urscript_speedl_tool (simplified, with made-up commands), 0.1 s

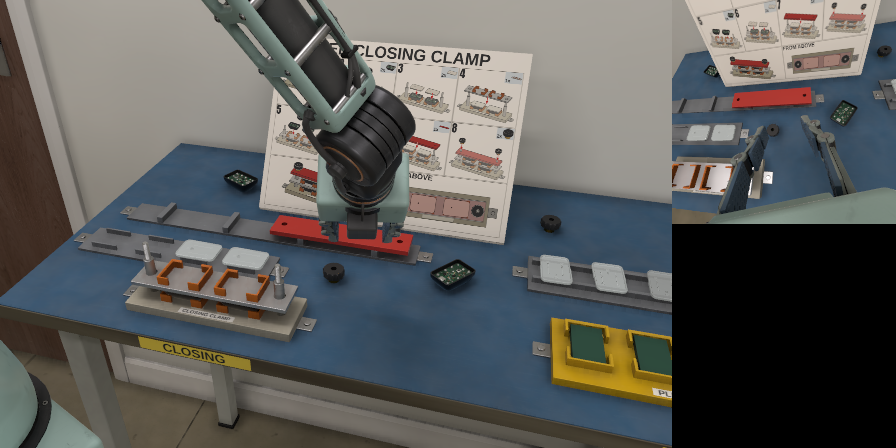R 30 431 657, 2 77 64, 100 1 -4, 58. Base. Camera 549, 0 54 84, 100 0 0

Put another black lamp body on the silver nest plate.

speedl(in_tool([0.035, 0.193, 0.092, -0.95, 0.10, 1.20]), a=5)
rq_move(147)
set_base([0.000, 0.000, 0.00])
